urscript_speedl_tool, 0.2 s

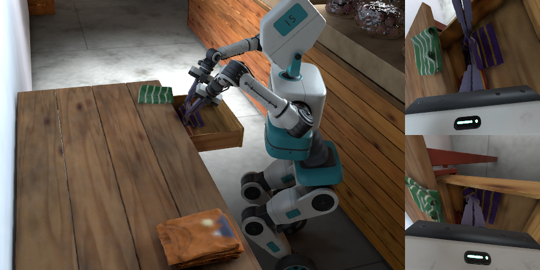R -11 1114 2089, -45 83 -33, 86 50 9, 3. L 9 1104 1964, -51 81 29, 86 50 10, 2. Base. Camera 1864, 3 53 85, 100 -6 0

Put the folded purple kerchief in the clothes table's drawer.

speedl(in_tool([0.006, 0.079, 0.025, -0.18, 0.00, 0.05]), a=5) # right
rq_move(243) # right
speedl(in_tool([-0.006, 0.084, 0.026, -0.17, -0.04, -0.05]), a=5) # left
rq_move(255) # left
set_base([0.000, 0.000, 0.00])
